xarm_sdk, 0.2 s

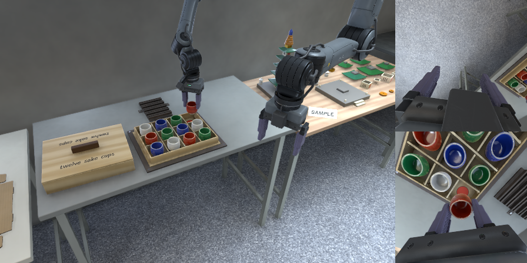R 216 -273 108, 0 0 -100, 34 -94 0, 48. L 415 206 268, 0 0 -100, 0 -100 0, 94. Base. Camera 1028 411 770, -62 -50 -61, -62 78 0
right.set_servo_cartesian([216.4, -273.5, 107.5, 179.9, 0.3, 20.0])
right.set_gripper_position(434)
left.set_servo_cartesian([415.1, 206.4, 268.0, -180.0, -0.1, 0.0])
left.set_gripper_position(850)
base.move(0.0, 0.0, 0.0)

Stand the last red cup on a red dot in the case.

right.set_servo_cartesian([223.1, -278.0, 95.5, 179.8, 0.3, 20.1])
right.set_gripper_position(348)
left.set_servo_cartesian([414.6, 206.7, 267.9, -180.0, 0.0, 0.0])
base.move(-0.1, 0.0, 0.0)
